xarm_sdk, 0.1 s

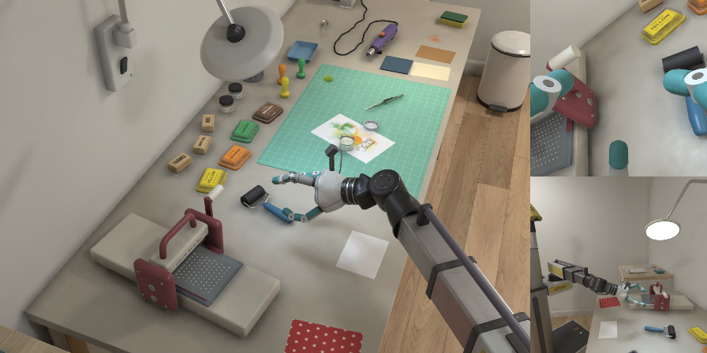R 137 -839 916, 61 -71 -36, -54 -4 -84, 79, tips 0 -48 146, 41 24 146, -41 24 147. Camera 576 77 1822, -29 -70 -65, -92 39 0
arm.set_servo_cartesian([136.8, -839.2, 915.7, -113.5, -24.0, -129.4])
arm.set_gripper_position(471)
arm.move_thumb(0.0, -47.6, 146.4)
arm.move_index(41.0, 23.7, 146.3)
arm.move_middle(-40.9, 23.6, 146.5)

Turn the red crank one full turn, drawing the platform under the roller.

finish()
